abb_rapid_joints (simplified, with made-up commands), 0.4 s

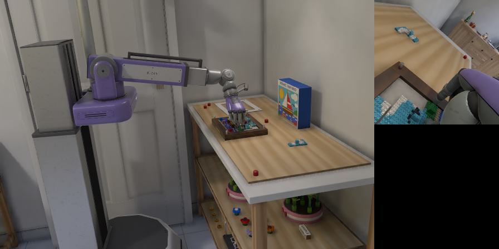R joints -7 79 66 -39 -78 95, 621 -49 51, 2 -2 -100, 17 -98 2, 11, tips 15 27 122, 15 70 123, 6 36 86, -8 31 78, -18 32 70. Torso joints 653. Base. Camera 384 -1516 582, 0 95 -33, 100 -3 -8
MoveAbsJ [-6.5,79.0,65.6,-38.9,-78.4,94.7], v10, fine, tool0;
g_MoveTo 11.5;
Set_thumb [15.2,26.5,122.4];
Set_index [15.5,69.7,123.1];
Set_middle [6.0,36.3,85.9];
Set_ring [-8.5,31.2,78.1];
Set_little [-18.2,31.9,70.0];
Set_torso [653.2];
Set_base [0.0,0.0,0.0];

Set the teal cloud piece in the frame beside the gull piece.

MoveAbsJ [-6.3,80.3,64.4,-38.7,-79.3,93.7], v20, fine, tool0;
g_MoveTo 11.4;
Set_thumb [14.9,26.1,122.4];
Set_index [15.4,69.4,123.1];
Set_middle [6.0,36.0,86.4];
Set_ring [-8.4,31.2,78.1];
Set_little [-18.1,32.0,70.9];
Set_base [0.0,0.2,0.0];
